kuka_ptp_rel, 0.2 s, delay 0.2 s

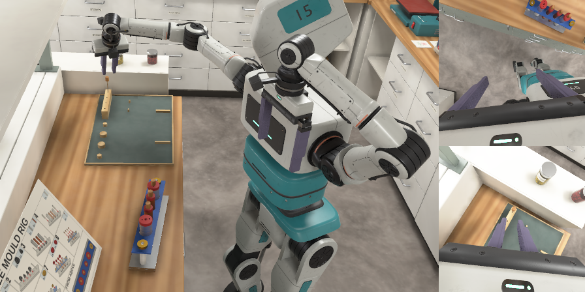R joints 129 82 -126 59 -109 87 -112, 361 -788 181, -2 -39 -92, -100 4 1, 30. L joints 161 47 -104 105 -32 114 -115, 252 215 455, 0 0 -100, 0 -100 0, 128. Torso joints 399. Base. Camera 870 970 1169, -41 -69 -60, -88 47 7

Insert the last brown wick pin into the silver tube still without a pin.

R: PTP_REL {A1 -4.94, A2 -1.79, A3 -0.31, A4 -5.30, A5 4.52, A6 -4.10, A7 -3.31}
